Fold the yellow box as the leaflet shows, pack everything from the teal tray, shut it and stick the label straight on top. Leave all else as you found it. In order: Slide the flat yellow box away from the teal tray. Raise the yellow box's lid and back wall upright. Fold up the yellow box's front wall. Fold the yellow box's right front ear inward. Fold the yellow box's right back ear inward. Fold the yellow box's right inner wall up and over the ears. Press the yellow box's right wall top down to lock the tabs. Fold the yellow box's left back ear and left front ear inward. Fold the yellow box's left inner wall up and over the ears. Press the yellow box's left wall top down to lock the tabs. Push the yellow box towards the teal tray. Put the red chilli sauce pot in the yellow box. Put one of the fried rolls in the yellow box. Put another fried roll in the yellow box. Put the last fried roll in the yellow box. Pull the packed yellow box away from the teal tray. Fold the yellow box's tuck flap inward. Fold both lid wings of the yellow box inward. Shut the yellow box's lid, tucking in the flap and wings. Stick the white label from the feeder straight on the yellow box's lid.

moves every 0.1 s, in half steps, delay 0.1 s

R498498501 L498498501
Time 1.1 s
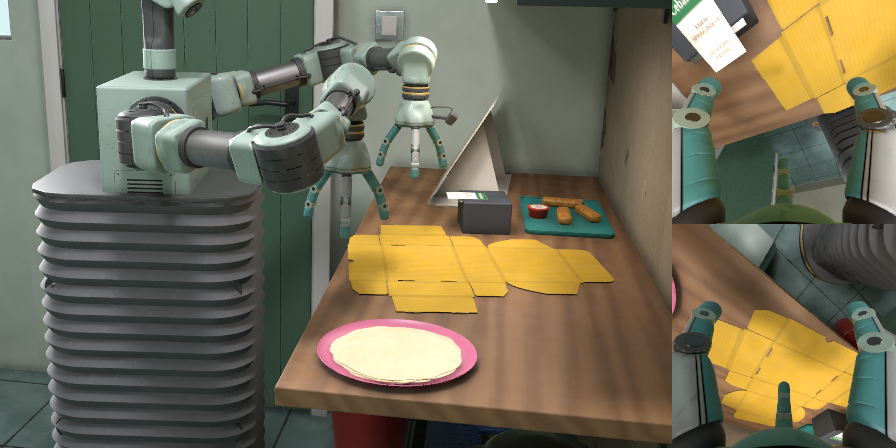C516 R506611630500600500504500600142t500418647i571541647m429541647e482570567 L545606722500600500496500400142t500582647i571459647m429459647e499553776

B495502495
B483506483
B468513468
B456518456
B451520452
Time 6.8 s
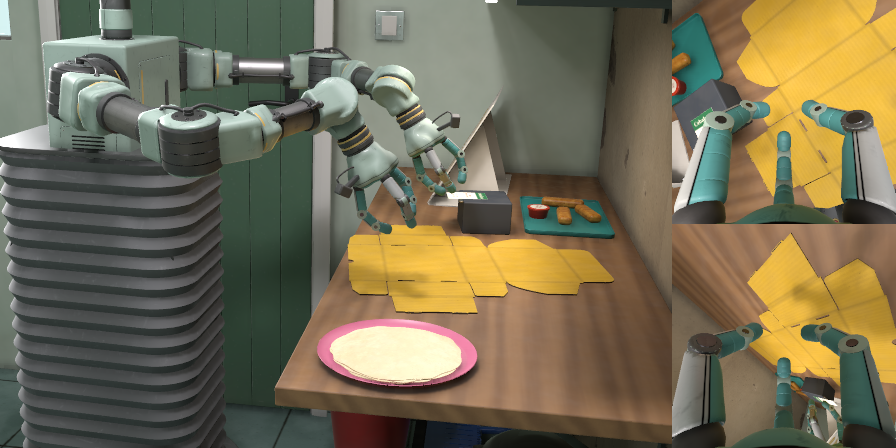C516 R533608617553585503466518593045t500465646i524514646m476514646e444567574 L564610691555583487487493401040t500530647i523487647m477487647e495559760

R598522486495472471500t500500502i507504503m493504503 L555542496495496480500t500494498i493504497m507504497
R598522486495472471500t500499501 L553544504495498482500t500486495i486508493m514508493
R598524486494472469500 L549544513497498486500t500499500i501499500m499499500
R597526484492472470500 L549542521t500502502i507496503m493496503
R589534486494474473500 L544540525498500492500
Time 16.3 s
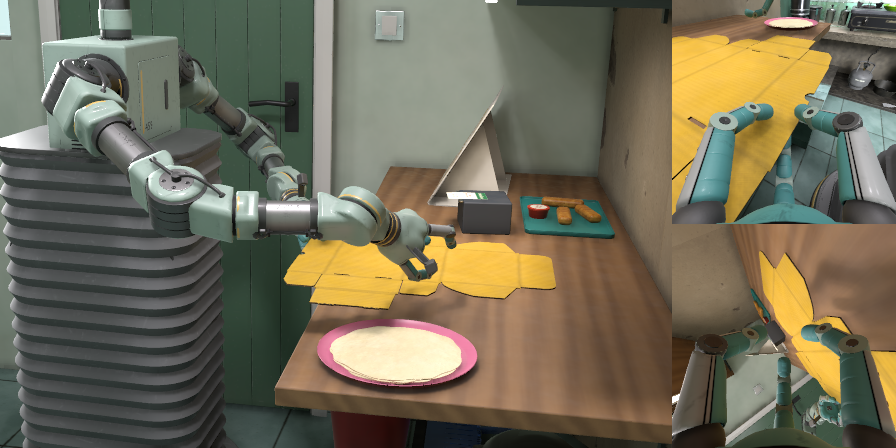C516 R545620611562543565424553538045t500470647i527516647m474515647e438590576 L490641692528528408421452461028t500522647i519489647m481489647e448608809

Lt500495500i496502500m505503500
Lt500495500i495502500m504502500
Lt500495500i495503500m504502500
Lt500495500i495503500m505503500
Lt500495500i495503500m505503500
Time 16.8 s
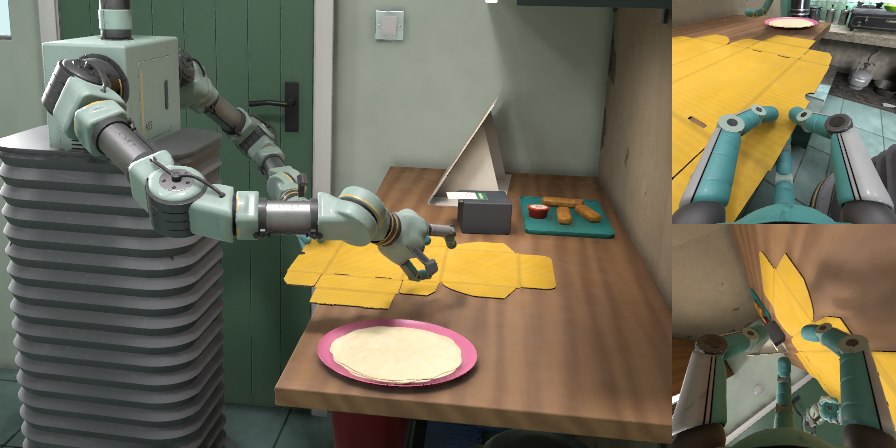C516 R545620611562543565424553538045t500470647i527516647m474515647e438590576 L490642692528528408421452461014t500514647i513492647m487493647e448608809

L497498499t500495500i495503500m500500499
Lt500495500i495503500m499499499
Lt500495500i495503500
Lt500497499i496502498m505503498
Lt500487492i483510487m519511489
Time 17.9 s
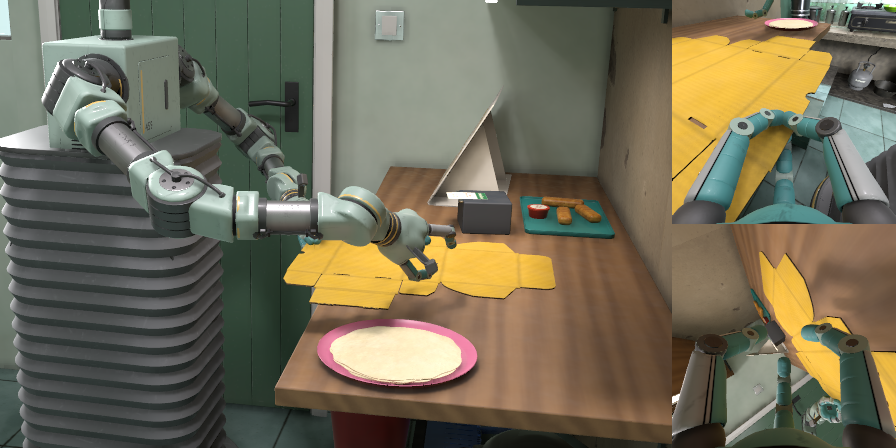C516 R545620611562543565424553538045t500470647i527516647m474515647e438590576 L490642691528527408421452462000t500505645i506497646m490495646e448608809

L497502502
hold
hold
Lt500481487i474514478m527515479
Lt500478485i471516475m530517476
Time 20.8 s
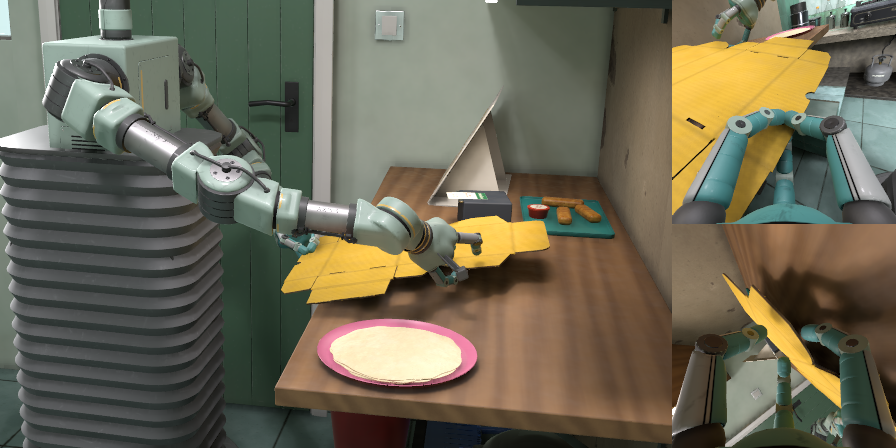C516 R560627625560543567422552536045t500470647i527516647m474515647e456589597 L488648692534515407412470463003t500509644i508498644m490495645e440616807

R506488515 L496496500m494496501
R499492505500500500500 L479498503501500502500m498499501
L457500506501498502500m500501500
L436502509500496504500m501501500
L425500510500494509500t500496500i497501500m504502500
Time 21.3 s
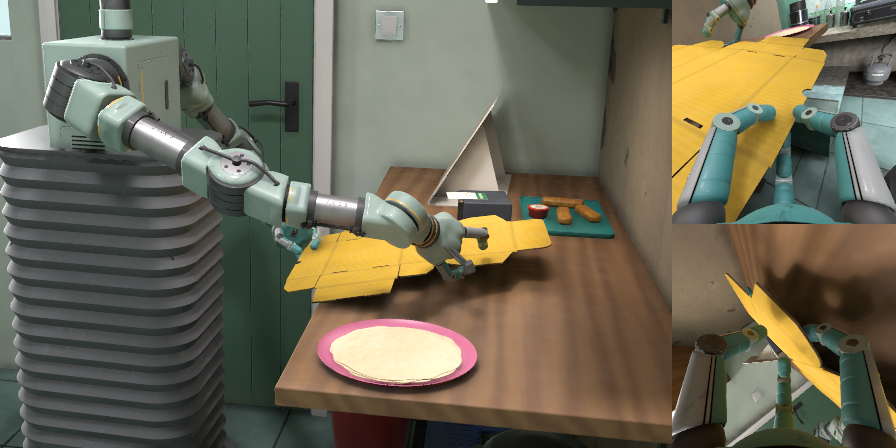C516 R563626629560544567422552536045t500470647i527516647m474515647e458587600 L486648693534516407412470463025t500520647i517490646m482489647e438616808

L433484508500488528500t500495500i496502500m505503500e411530505
Ri499499500 L447466505500484548500t500495500e405538494
L470450503499478567500t500495500i496502500m505503500e412544479
L488442502498474577500t500495500i496502500m505503500e436546468
L518444503494470582500t500495500i496502500m505503500e474544455
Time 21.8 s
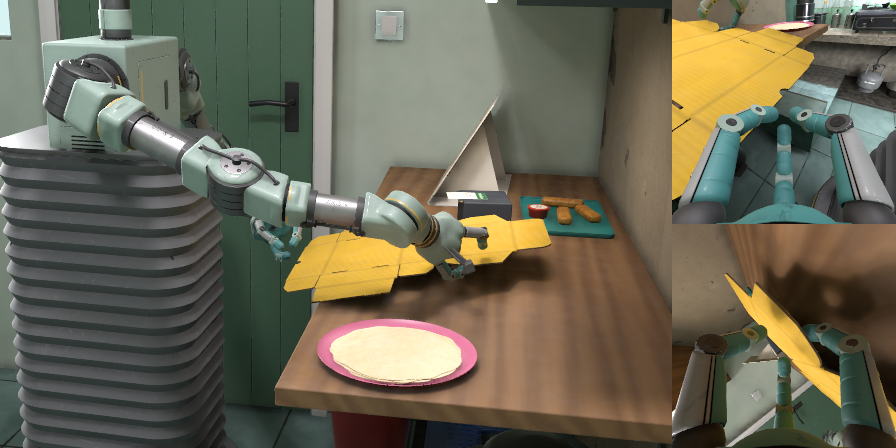C516 R563626629560544567422552536045t500470647i527515647m474515647e458587600 L475645694537524410423453456015t500515647i514492646m487492647e420622809

L548450503490468584500t500495500i496502500m505503499
L574458501486466584500t500495500i496503500m505503499
L590462500483464583500t500495500i496503500m505503500
L601464500482464582500t500495500i496503500m504502500
R496496500 L609464498483464579500i495503500
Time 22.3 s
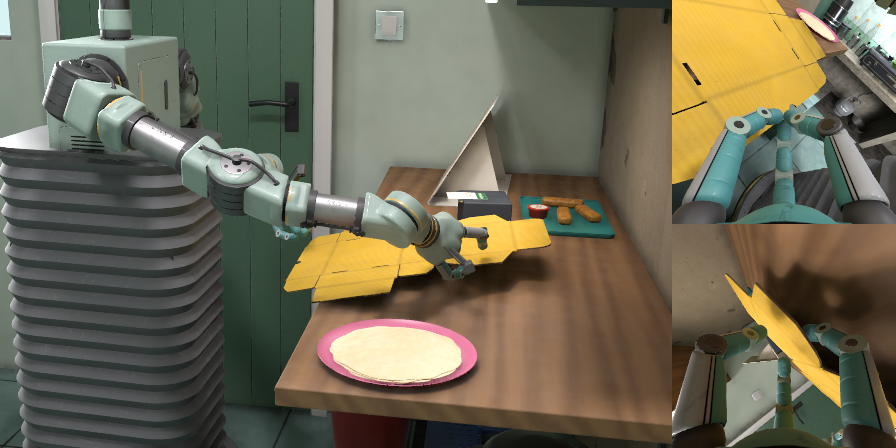C516 R563626629560544567422552536045t500470647i527515647m474515647e458587600 L484636695537539416469419449001t500508647i508495647m493496647e421630800

L621472493486468568500t500496498i496502498m505503497
L627482488489476553500t500494497i494504496m507505496
L612498487493484532500i494503496
L587512487m507505496
L561522490i494503497
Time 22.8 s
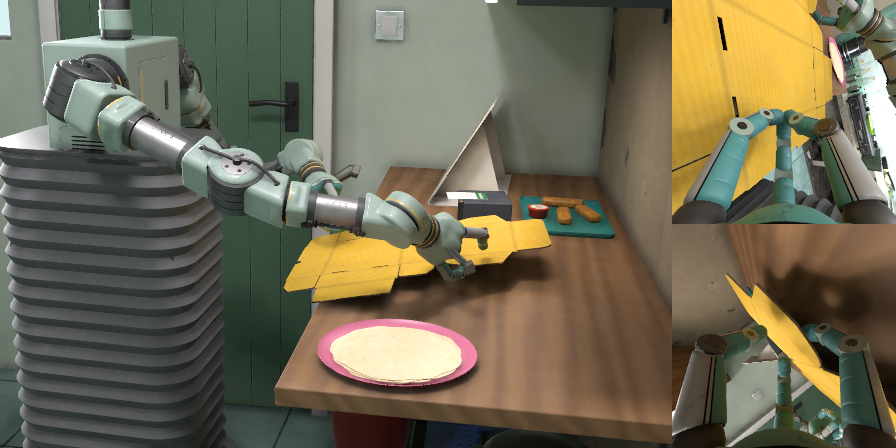C516 R563626629560544567422552536045t500470647i526515647m474515647e458587600 L506633693535546419516411456000t500507647i507496647m494496648e440630788

L546528492
L529532495
L517536497m507504496
L506538499
L500538500t500495497
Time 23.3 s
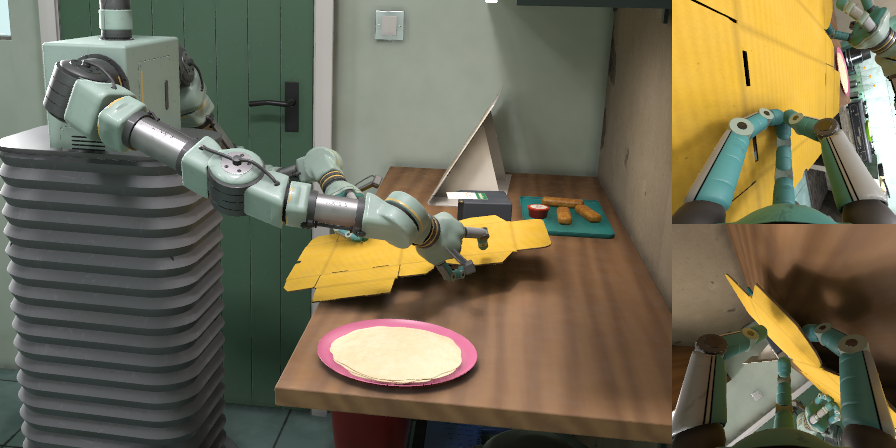C516 R563626629560544567422552536045t500470647i527515647m474515647e458587600 L516638692535547419518412457000t500507647i507496647m494496648e444631784

L497532499m507502497
Ri497499499 Li495500498
Li495498498m506499497
Ri495498499 Lt500492496
Ri495498498 Lt500492496i495497498
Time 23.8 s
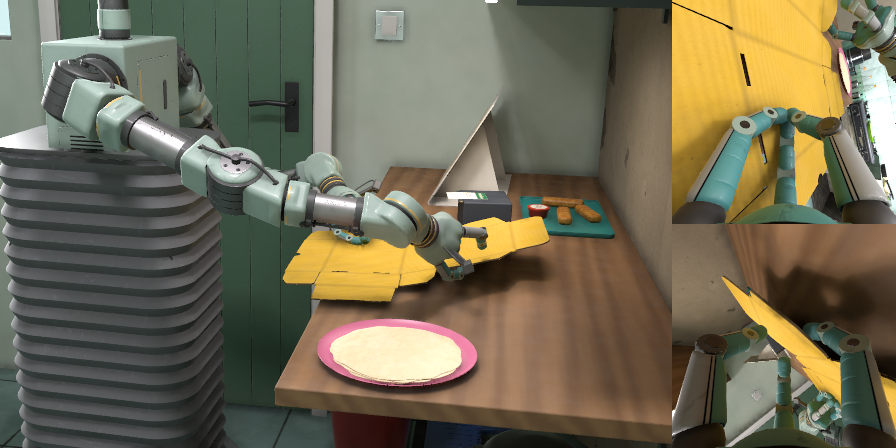C516 R562626629560543567422552536047t500470647i529516647m474515647e459587601 L516640692536546419517411457000t500510649i507501646m493501647e443631783

Ri494498498 Lm506497498
R497500502500498500500i494497498 Lt500492496i496496498
R494510510496492493500i494497498
R490520519492486486500
R488512523486482480500i494498498 Lt500493497m505496498
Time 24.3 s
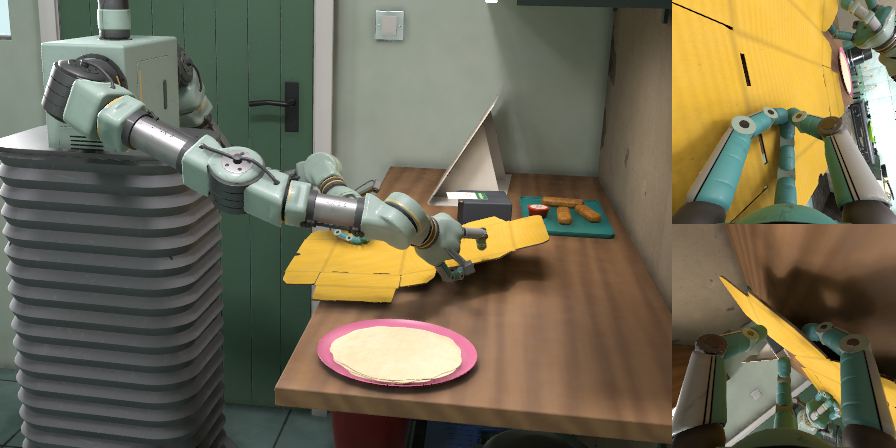C516 R562626629559543568422553534045t500470647i528515647m474515647e459587601 L516640692536546419517411457000t500511648i507501645m493501646e443631783

R484496521484480477500 Li497495499
R479474516483478470500i493500499
R476460514480476465500
R468454516476474458500 Lt500494496m505495498
R462450517473470453500i492501499
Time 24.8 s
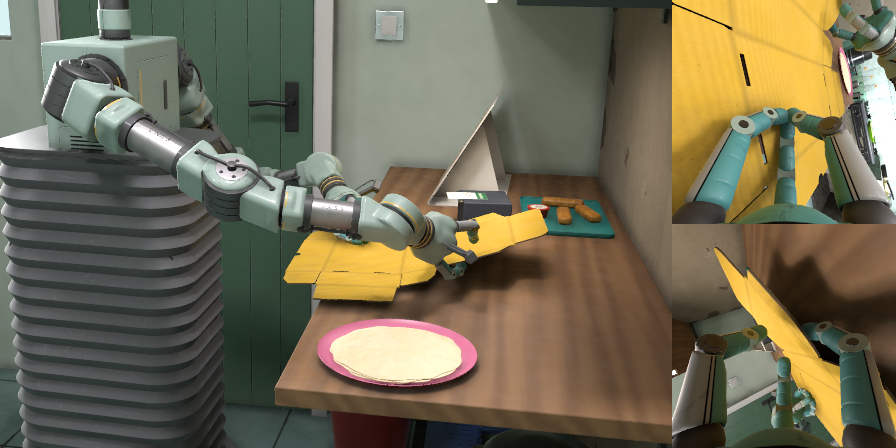C516 R559625632557540571430570517045t500470647i528514647m474515647e457590599 L516640692536546419517411457000t500511648i506501645m494501646e443631783

R453454518473468449500 Li497494499
R445456517472468447500i491500498 Lt500494497
R439462519471468445500 Li498493500m504494499
R435468519469470446500i491499498
R433472520468468444500i491499498 L499522498i498493500
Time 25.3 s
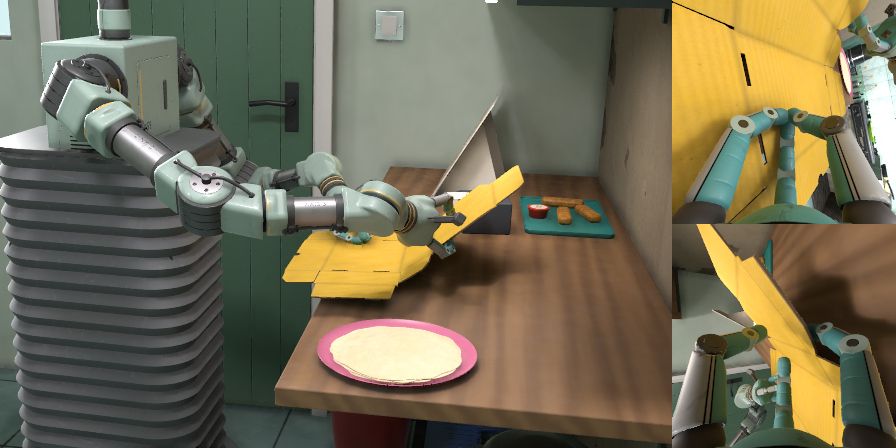C516 R550616635555535575457590489046t500470647i527516647m474515647e448593589 L516640692536546419517411457000t500512647i506502645m494501645e443631783

R432478518468470444500i491498498
R432484518469470446500 Lt500495497
R433490515469470446500i493496498 Lm503494499
R433494515470470448500i494495498 Lt500495498
R434500513470472448500i495495498 Lt500495498m503493499
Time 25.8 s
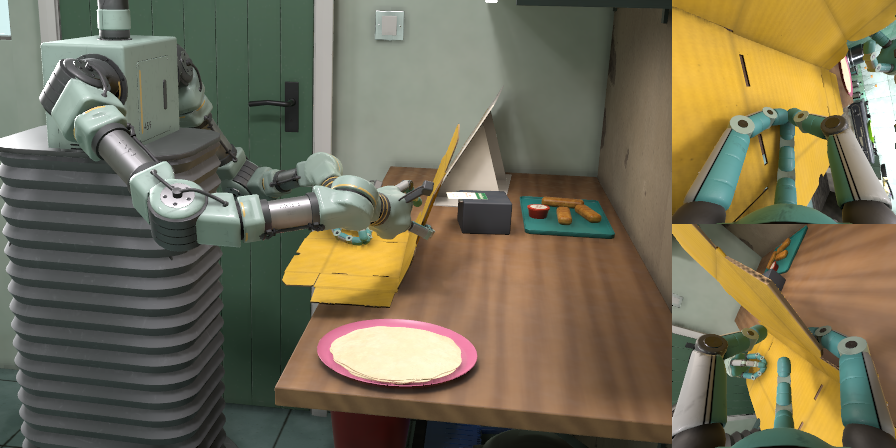C516 R537613638553532579496594465044t500470647i524518646m474515647e438597580 L516640692536546419518411457000t500512647i506501644m494501645e443631783

R434504513473472449500i496495498 Li499493500
R434508510474474450500 Lm503493500
R437514511475474452500i497496499
R439516510473474453500 Lt500496498
R440522509472474456500i498497500 Li499493500
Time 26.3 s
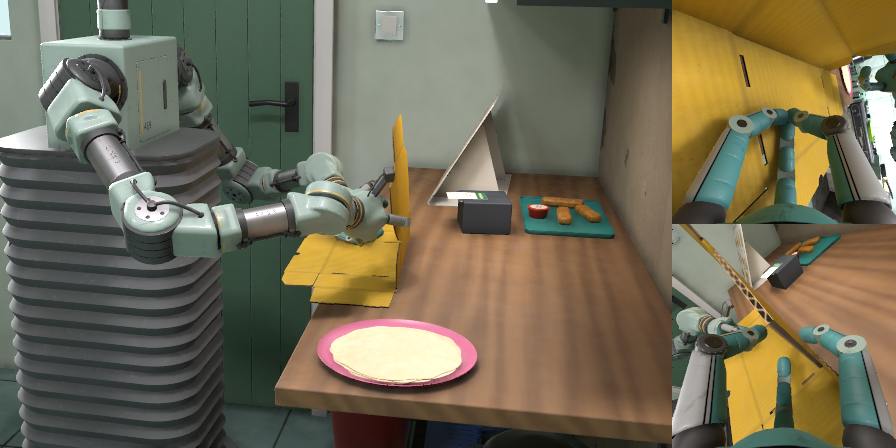C516 R525614640549530582533581451043t500470647i524514646m474515647e429601575 L516640692535546419518411457000t500511647i506501644m494501644e444631783

R442526508472474459500i498498500
R447528507475474464500i499498500
R448530506478476469500i498499500 Lm502493500
R451534507480478472500i498499500
R454536508481478474500i499500500 L497520499
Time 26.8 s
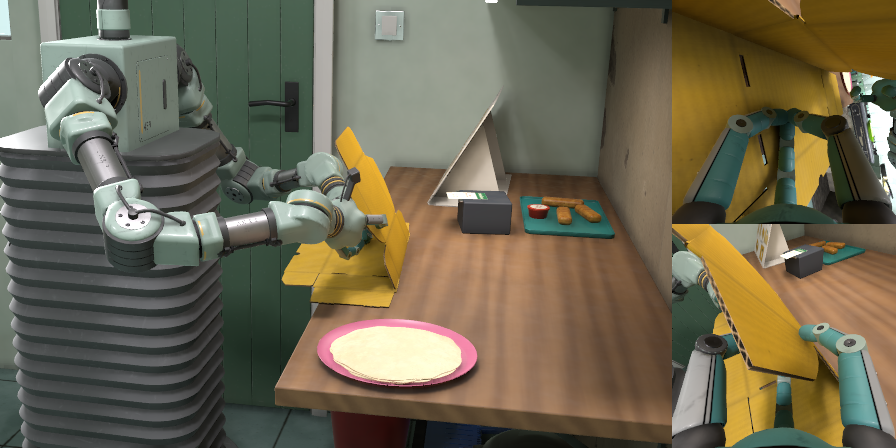C516 R514620641543532584560560447043t500470647i525513646m474515647e422603573 L516640692535546419518411457000t500512646i506501643m494501644e444631783

R456540504481478474500 Lt500497498
R460540502482480476500i499500499
R469536502484482479500i498501499
R476528502487488485500i498501499
R487516501492492491500
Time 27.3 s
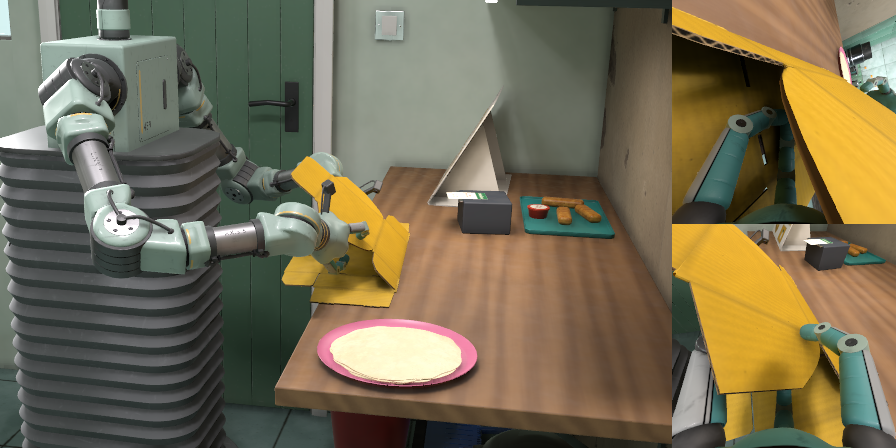C516 R506627642538535586575542449045t500470647i527514646m474515647e417605571 L516640692536546419518411457000t500512646i506501643m494501644e444631783

Li500492501
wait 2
Ri494499500
Ri493499499
Ri492499499
hold
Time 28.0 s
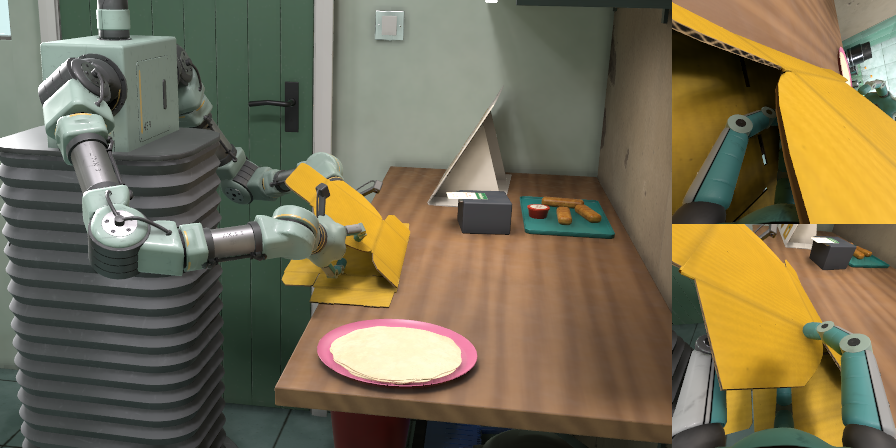C516 R505628642537536586578538450047t500470647i529516647m474515647e416606571 L516640692536546419518411457000t500512646i507501643m494501644e444631783

Ri491499499
hold
Ri491499498
Ri491498498 Lt500485493i488500493m515501492
Ri490498498 Lt500474485i476508481m527508479
Lt500469479i470511473m532512471
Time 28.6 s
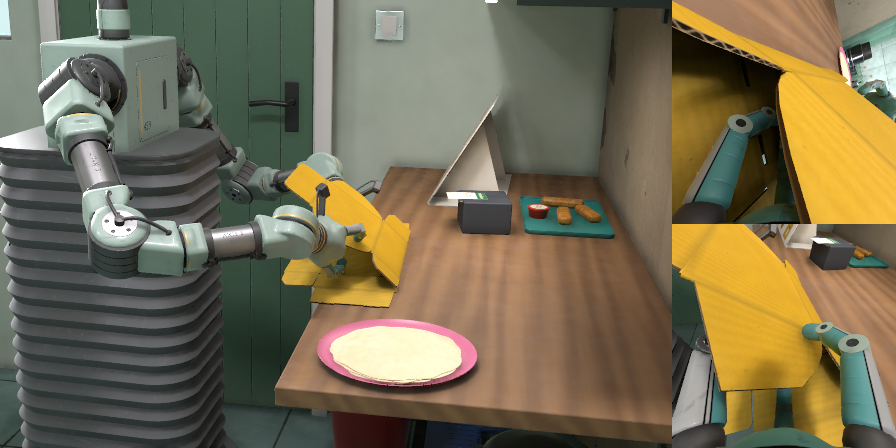C516 R505628642537536586578538450046t500470647i528516647m474515647e416606571 L516640692536546419518411457000t500511646i506501643m495502644e444631783

Ri490498498 Lt500469479i470511474m532512471
Lt500469480i470512475m532513472
Ri490498497 Li469512475m533513472
Lt500468480
L499518498501500502500t500468479i469512474m533513471
Lt500470480i471511476m531512474
Lt500476485i477507484m525508482
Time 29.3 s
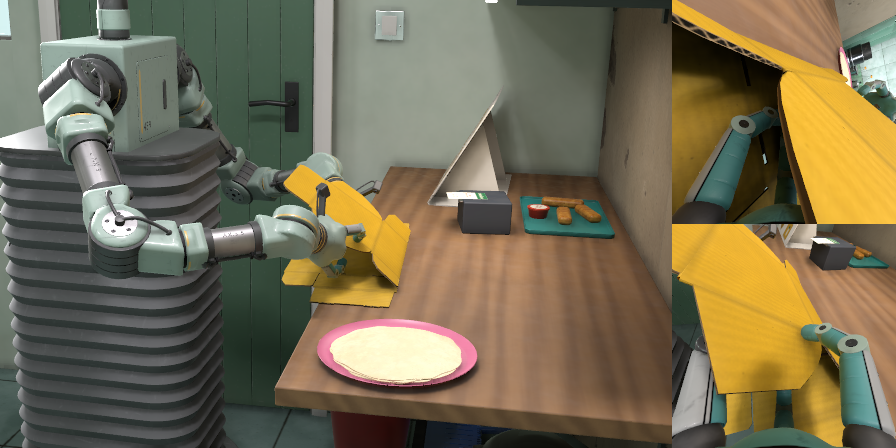C516 R505628642537536586578538450045t500470647i527515647m474515647e416606571 L516641692536546419518411457000t500510647i505502643m495502644e443631783

Lt500482490i484502491m518503489
Lt500489494i492498496m510498495
Lt500495497i498494500m504494499
Li498494500m504494499
Lt500494497m503494499
Li498494500
Lt500494497i499494500
hold
Lm503493500
hold
hold
Lt500495497i499494501
hold
hold
Lt500489495i493498497m509497496
Lt500478488i480505487m522505485
L497518499t500468479i470511474m532511472
Lt500467478i469512473m533512471
Li469512474m533512472
Lm533513472
Lt500467478
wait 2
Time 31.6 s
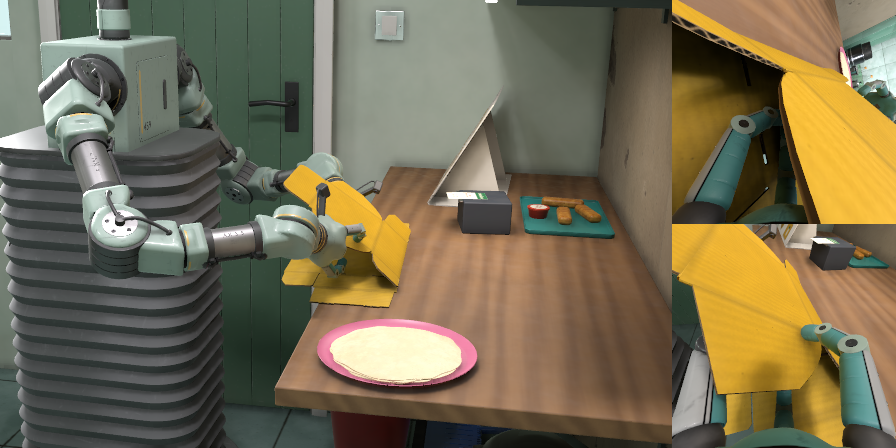C516 R505628642537536586578538450045t500470647i526515647m474515647e416606571 L516641692535547419518411457000t500510648i505503643m495503644e444631783

Lt500469479i471510476m531511474
Lt500475485i477507484m525507482
Lt500481490i484502491m518503489
Lt500488494i492498497m510498496
Lt500494497i498494501m504494500
Lm504494500
R500502500 Li498493500m504494499
R505496501503504505500
R510488501506506510500 Lt500493496m504493499
R520476502510512517500 Lm503493500
R529466502514516520500 Li499494501m503493500
R537460500517520525500i494500498 Lt500494497
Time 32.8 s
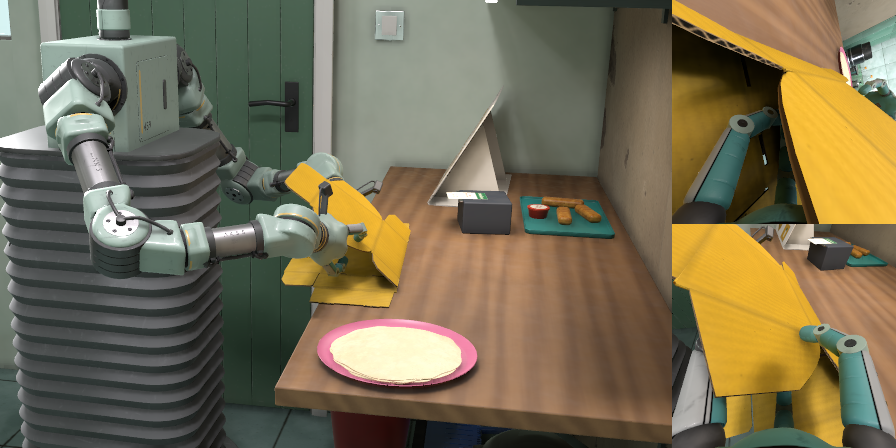C516 R506627642537535586576542450043t500470647i524514646m474515647e417605571 L516641692536546419518411457000t500512648i506502643m494502644e444631783

R542458497519520526500i497501499
R546460497520522528500i500501500
R550462495520522528500i502501500 Lt500494497
R553464495522524531500i503501501 Li500494501m502493500
R553468495525524536500i503501501
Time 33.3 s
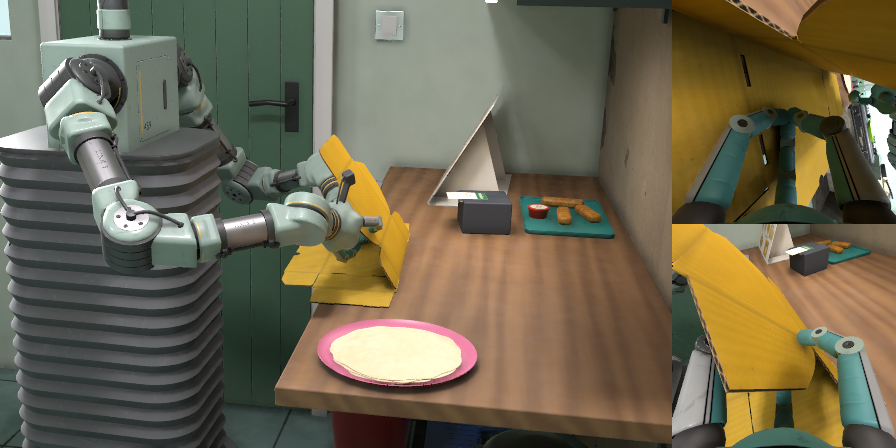C516 R514620641543532584560560447041t500470647i520514645m474515647e421604572 L516641692535547419518412457001t500512648i506502643m494502644e444631783

R555470496528526541500i503501501
R557474495528526544500i503500501 Lt500495497
R561478493527526547500i503500501
R562482495527526547500 Lm501493500
R561488493525526548500 Li501494501
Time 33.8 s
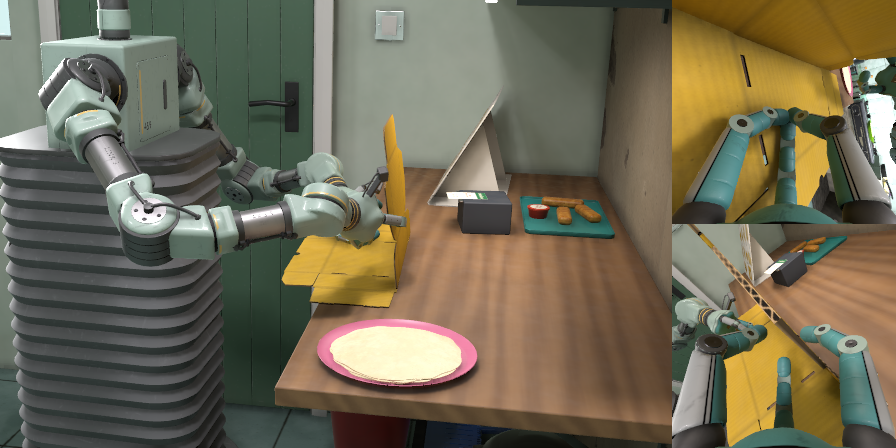C516 R525614640548530582532581451044t500470647i525515646m474515647e428601575 L517641692535547419518412457001t500513648i506502643m494502644e444631783

R556490493523524544500
R538494494516518532500
R521496497
R507498500504504507500
R502498499
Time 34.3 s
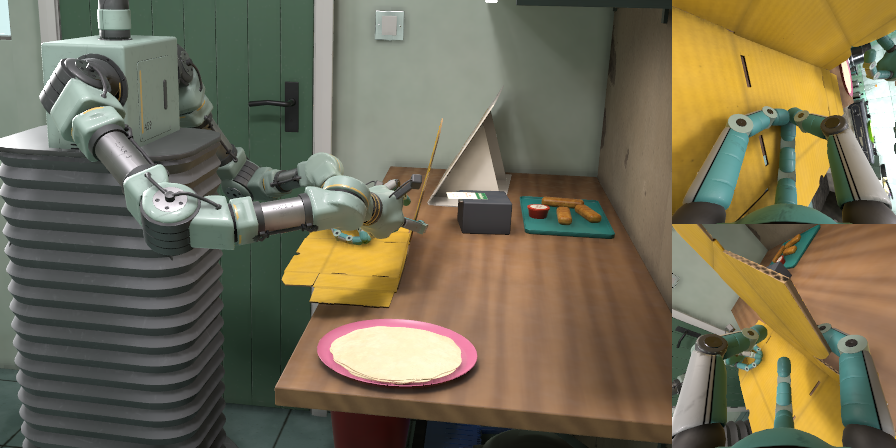C516 R535613639551532580503592461045t500470647i526515647m474515647e435598579 L517641692535547419518412457001t500512647i506502642m494503643e444631783

hold
Li501493502
hold
Li502493502
hold
R501500502
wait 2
Lm501492501
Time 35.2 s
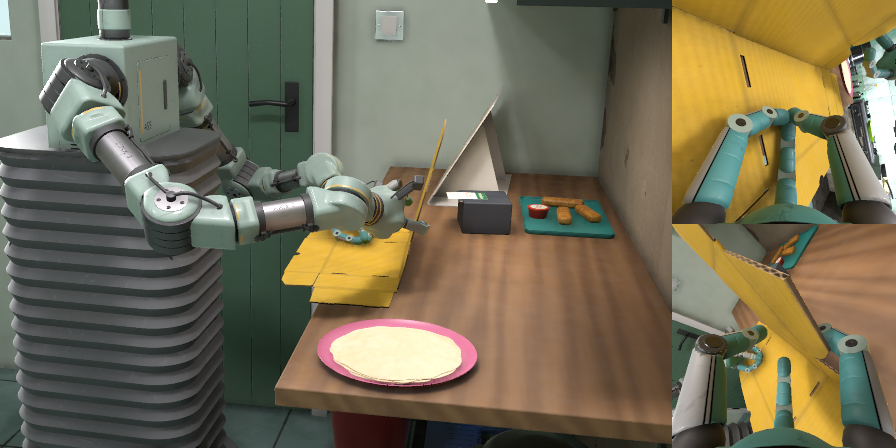C516 R535613639552532580502592462045t500470647i526515647m474515647e436598579 L517641692535547419518412457001t500512647i507502642m494503643e444631783

hold
R500498500
Li502494502
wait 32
Lt500495498
hold
hold
hold
hold
hold
hold
Li502495502
hold
hold
hold
hold
hold
hold
hold
hold
hold
hold
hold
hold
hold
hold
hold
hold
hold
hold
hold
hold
R496498477
R490498450
R485498414
R482498393 Lm502491501
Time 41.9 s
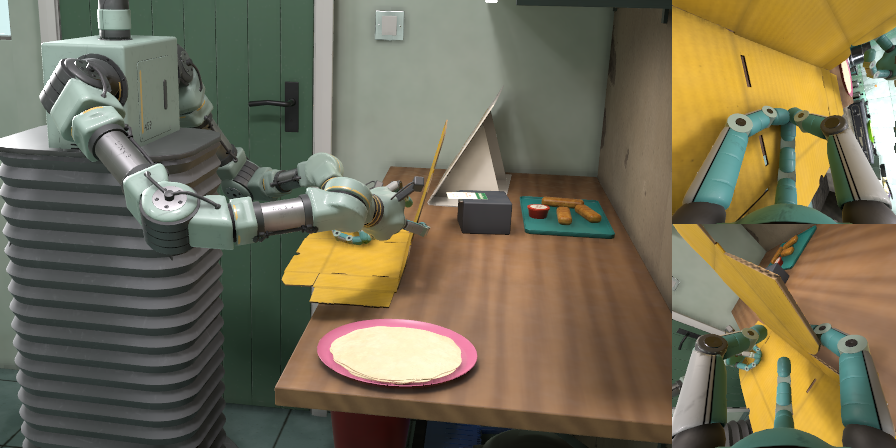C516 R535613635552532580502592462045t500470647i526515647m474515647e435597578 L517641692535547419518411457002t500512647i507503642m494503643e444631783

R482498393
R484498408
R490498441
R494498469 Li502495502
hold
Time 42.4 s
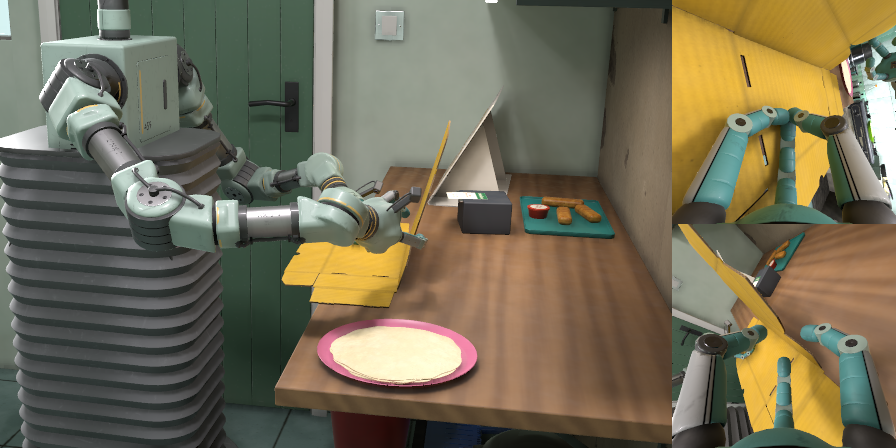C516 R532613617552532580502592462045t500470647i526515647m474515647e431594573 L517641692536547419518412457002t500512647i507503642m494503643e444631783

hold
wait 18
R489498488494496494500t500501500i499499500m501499500 L496496500
R473500476490492487500t500508497i490494496m511494496 L498474501502500499500
R445502476477484472500t500503500i497498500m503498500 L503464494510512490500e533480502
R419502487466478457500t500507498i491495497m509495497 L508462486519528477500e558462501
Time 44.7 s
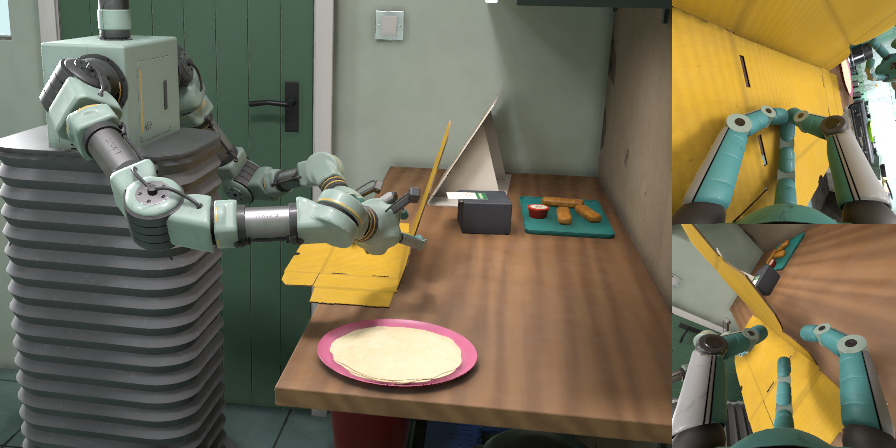C516 R531613615551532580505592460041t500471646i524514646m476514646e430594572 L517640692535547419519412457001t500511647i508500643m494500643e444631783

R399502500458470446500t500516494i481489490m519489490 L514468476530546464500t500493496i494503496m507502496e584446498
R388502509453468442500t500502500i498498500m503498500 L520480470536556459500t500484489i481510485m519510485
R381508522454466439500t500496502i506503503m493504503 L525486467539562455500t500503501i506496502m494496502
R376512534456466442500 L527490466540564454500t500506502i507495503
R377520552464468449500t500495502 L527490466542564453500i508495504m491495504
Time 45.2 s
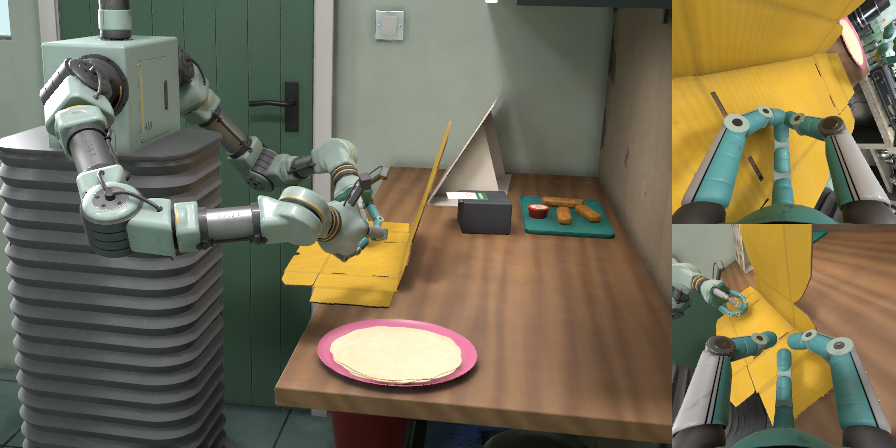C516 R513615614549537579540571442019t500480644i514508643m486508644e414594564 L519635687524556420487421441000t500507644i509498643m497495642e458622783

R379526567474474459500i503502501m497502501 L525492467542562453500t500503501i504497502m494498502
R387534585487480473500 L524492466542562453500t500500501m497500501
R394538597497486483500 L522492467540562454500t500501499i500499499m498500499
R401540605504488491500 L521496468536556459500t500490493i486507490m513509490
R406540606507490496500 L517504474531548466500t500479485i473514479m525516479
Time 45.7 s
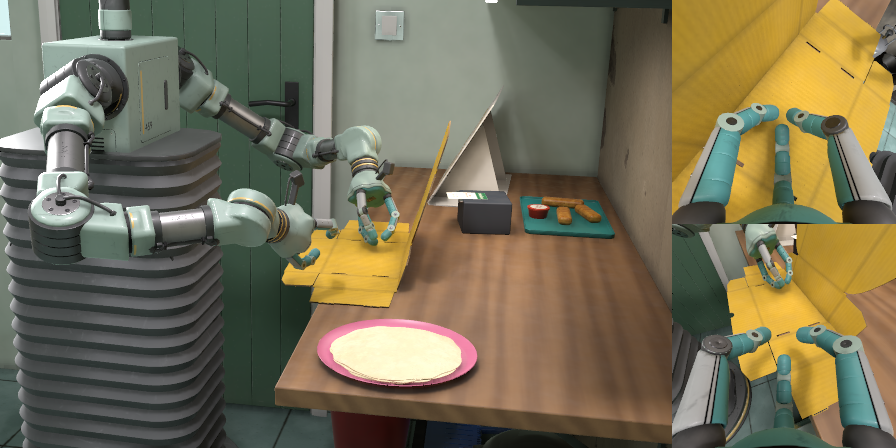C516 R491620626546538581566547441035t500475646i522512646m478513647e396596559 L524635680512571431440450438013t500512647i515493646m489491646e475607777

R407540608507490496500 L512518484521532476500t500475483i469516475m529518475
R410540609507492496500 L505528493t500483489i479511484m520512484
R418544611507496496500 L502538499t500489494i486507491m512509491
R432546610505502497500 L498538501t500495497i493503496m505505496
R457548603504512500500 L498528501t500502500i500498501m498501501
